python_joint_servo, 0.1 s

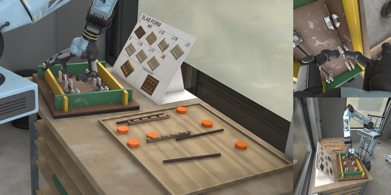R joints 12 61 47 98 -32 44 -88, 649 315 879, -22 26 -94, -63 70 34, 13, tips 0 -20 158, 30 117 162, 0 17 160, -30 118 163. Torso joints 569. Camera -492 -1059 1556, 70 60 -39, 67 -74 6
arm.servo_j([0.210, 1.066, 0.825, 1.711, -0.555, 0.771, -1.528])
arm.gripper.move(0.013)
arm.move_thumb(0.000, -0.020, 0.158)
arm.move_index(0.030, 0.117, 0.162)
arm.move_middle(0.000, 0.017, 0.160)
arm.move_ring(-0.030, 0.118, 0.163)
torso.move(0.569)

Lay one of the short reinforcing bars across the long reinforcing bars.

arm.servo_j([0.200, 1.016, 0.762, 1.761, -0.493, 0.616, -1.304])
arm.gripper.move(0.014)
arm.move_index(0.030, 0.123, 0.157)
arm.move_middle(0.000, 0.018, 0.160)
arm.move_ring(-0.030, 0.124, 0.157)
